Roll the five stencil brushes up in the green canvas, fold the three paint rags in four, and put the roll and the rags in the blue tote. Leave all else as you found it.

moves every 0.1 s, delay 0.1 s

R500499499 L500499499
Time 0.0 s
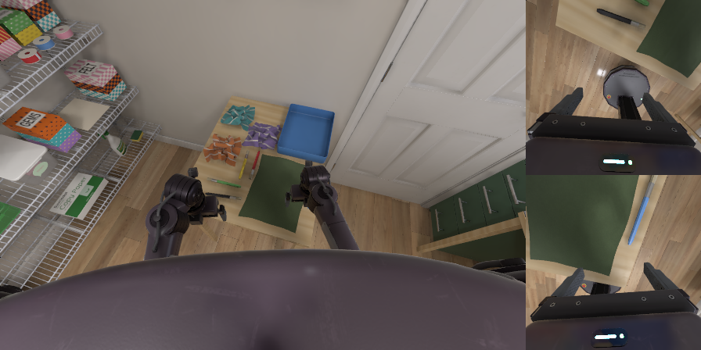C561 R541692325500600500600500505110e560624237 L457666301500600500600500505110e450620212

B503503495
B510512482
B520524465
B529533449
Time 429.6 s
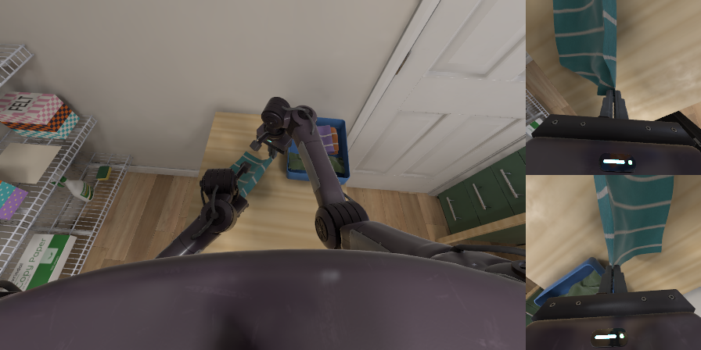C561 R512661360500600503419498559003e545610280 L480662310501599511577506436002e429621236

R500479499e501478503 L500479499e502480501
R500480499e501478502 L500480499e503480500
R500483498e503478503 L500483499e505481498
R501489498e504483503 L500490498e506485497
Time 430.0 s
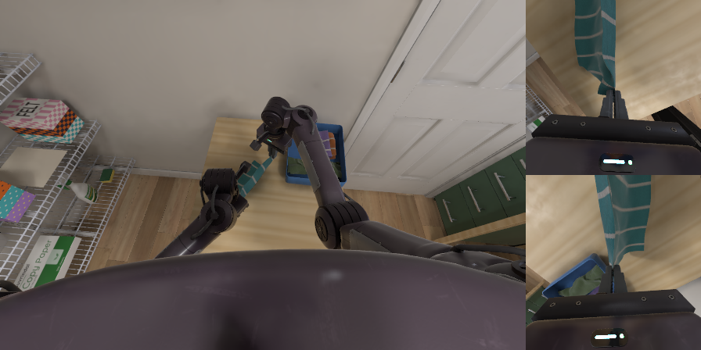C561 R512661360500600503419498559003e545609280 L479662310501599511577506436002e429620235

L501496499
hold
hold
L500498499
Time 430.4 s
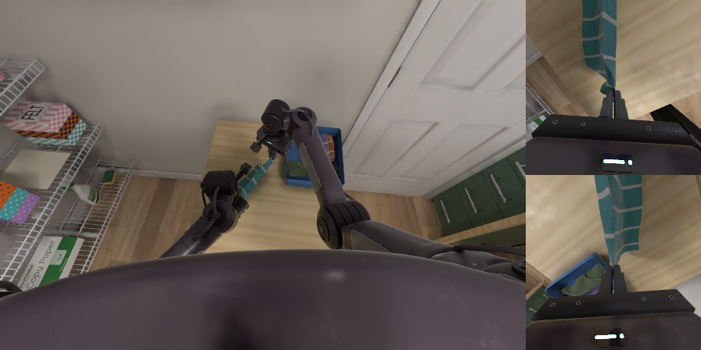C561 R512663360500600503419498559003e546610280 L479664310501599511577506436002e430622235

hold
hold
hold
hold
hold
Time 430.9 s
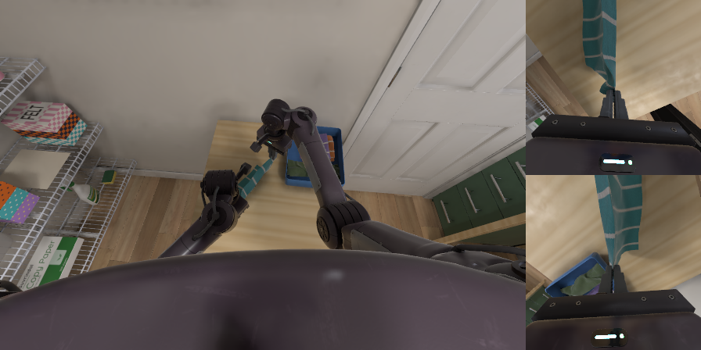C561 R512663360500600503419498559003e546610280 L479664310501599511577506436002e430622235

hold
Re500501498
Re500503495
Re501503495
Re501503495
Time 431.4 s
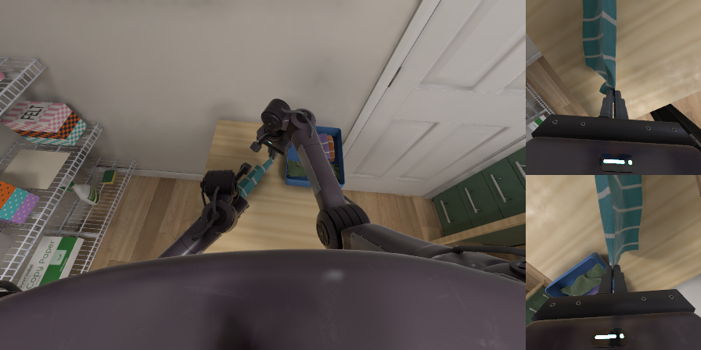C561 R512663360500600503419498559003e546612278 L479664310501599511577506436002e430622235

hold
R501499497501501500500e502503495 L500498499500501500500
R503496495502503500500e502505492 L498497500501503500500
R506494491503505500500e504507488 L496494500502505500500
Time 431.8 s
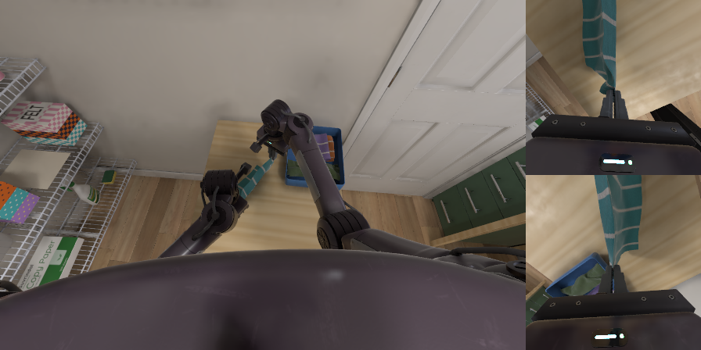C561 R512662359500600504421498561003e546614275 L479663310502599511576506435002e429622234

R508491487504508500500 L494491501503507501500
R510489482505511500500 L492488502504509501500
R512488479506513500500 L491486503505511501500
R513487477507514501500 L491485503505512502500
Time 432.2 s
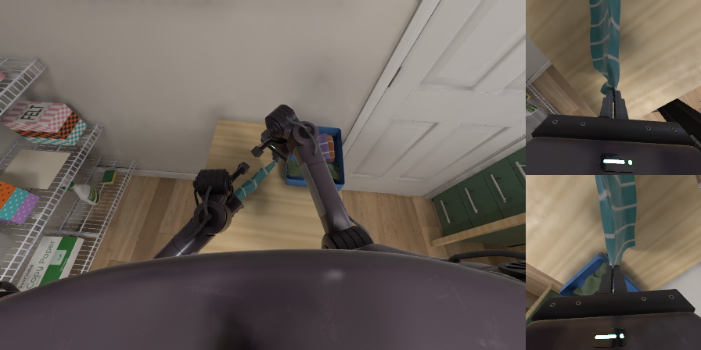C561 R517657351501599513433491574003e550619265 L475658311502598517564512424002e427621232

R513486476507515502500 L490485503506513503500
R513486475507515502500 L491485503506513503500
R511486475507515502500 L492485502505513502500
R509488476506515503500 L493486501505513503500
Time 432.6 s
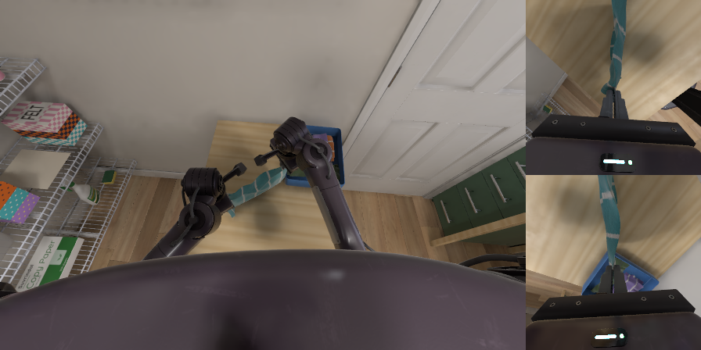C561 R522652342502597523449481584003e558623252 L471652313503597524550520415002e424620229

R507489477505513503500 L495488500505512503500
R506489476505513503500 L496488500505512503500
R505488473505514503500 L497488500505514504500
R504488469506515504500 L497488499506515505500
